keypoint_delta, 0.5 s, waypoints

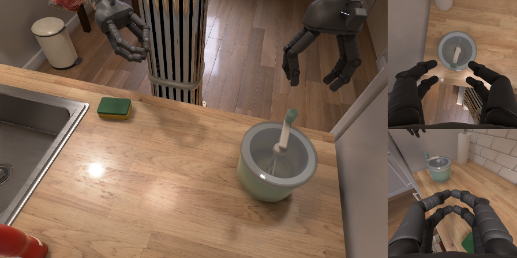R -121 400 524, 61 46 -64, -73 0 -69, 0, tips 18 -9 145, 18 5 146, -18 7 146, -18 -7 146. L 247 337 374, -5 93 -37, -99 0 13, 59, tips 18 38 147, 18 -38 147, -18 -37 147, -18 38 146. Camera 632, 2 81 59, 100 -3 0

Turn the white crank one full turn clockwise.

done
